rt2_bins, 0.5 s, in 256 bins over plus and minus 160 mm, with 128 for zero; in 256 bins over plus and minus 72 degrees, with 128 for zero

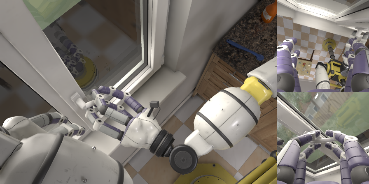R 673 341 1475, 94 35 0, 24 -65 -72, 18, tips 29 -20 234, 29 23 235, -29 21 235, -29 -21 235. L 549 548 1609, 0 0 -100, 42 -91 0, 202, tips 29 117 235, 29 -117 234, -29 -117 234, -29 117 234. Camera 349 366 2254, 32 -18 -93, -57 -82 -3

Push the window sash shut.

0 124 145 121 162 142 134 251 128 128 128 128 126 128 128 128 128 128 128 128 128 128 128 128 128 128 0 128 128 128 128 128 128 128 128 128 128 128 128
